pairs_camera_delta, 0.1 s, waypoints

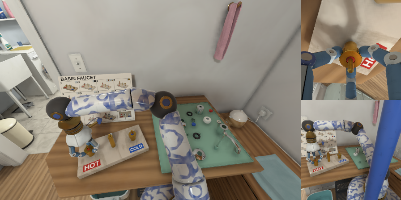R -279 223 515, 0 78 62, 35 58 -73, 31, tips 0 -24 146, 21 11 146, -20 12 146. Base. Camera 570, 0 -78 -62

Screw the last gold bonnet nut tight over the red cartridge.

position x=+0 y=-1 z=-1 rotation rx=+0.0 ry=+11.2 rz=+9.0 grip=-15 thumb thumb_x=+0 thumb_y=+10 thumb_z=-4 index index_x=-12 index_y=-6 index_z=-5 middle middle_x=+13 middle_y=-8 middle_z=-6 | base forward=+0 left=+0 turn_left=+0.0
